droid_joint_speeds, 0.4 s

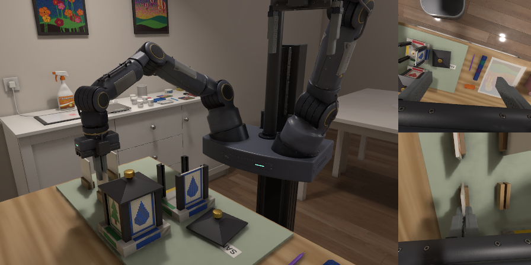R joints 7 57 18 54 -36 75 -63, 635 -217 93, 0 1 -100, -98 20 0, 3. L joints -12 19 2 49 -22 115 5, 455 266 448, 0 0 -100, 0 100 0, 110. Torso joints 504. Base. Camera 1089 487 479, -75 -58 -31, -60 80 -1

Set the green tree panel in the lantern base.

[-0.06, -0.05, 0.00, -0.10, 0.03, 0.17, 0.01, 1.00, 0.00, 0.00, 0.00, 0.00, 0.00, 0.00, 0.00, 0.00, 0.000, 0.000, 0.000, 0.000]
